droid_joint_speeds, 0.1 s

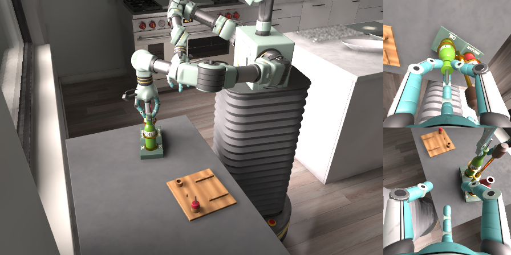R joints 116 33 -114 128 -101 27 -46, 405 42 230, 13 73 -67, 80 -48 -37, 64, tips 0 -41 146, 35 20 147, -34 20 146. L joints 104 31 -101 82 -112 107 -19, 565 191 182, -1 0 -100, 83 -56 -1, 18, tips 0 16 145, 15 -9 145, -16 -9 146. Torso joints 385. Base. Camera 623 1353 880, -17 -82 -55, -98 20 0

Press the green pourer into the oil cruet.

[0.00, 0.00, 0.00, -0.01, 0.02, 0.00, -0.02, 0.54, 0.000, 0.000, 0.000, 0.000, 0.000, 0.000, 0.000, 0.000, 0.000, -0.05, 0.02, 0.00, 0.00, -0.01, -0.04, 0.01, 0.82, 0.000, 0.000, 0.000, 0.000, 0.000, 0.000, 0.000, 0.000, 0.000, -0.001, 0.000, 0.000, 0.00]
